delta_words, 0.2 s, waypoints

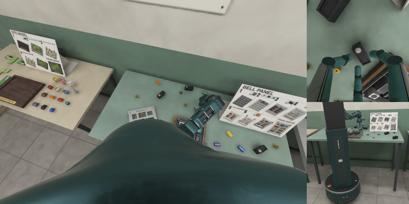R 349 758 343, 0 100 0, -22 0 -98, 43, tips 0 -23 153, 37 21 153, -21 12 152. Base. Head -7 62. Camera 1664, 0 88 47, 100 0 0

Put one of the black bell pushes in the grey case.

R left 2 down 14 tipaway 0 open 1t500500500i500500500m500500500 B500500500
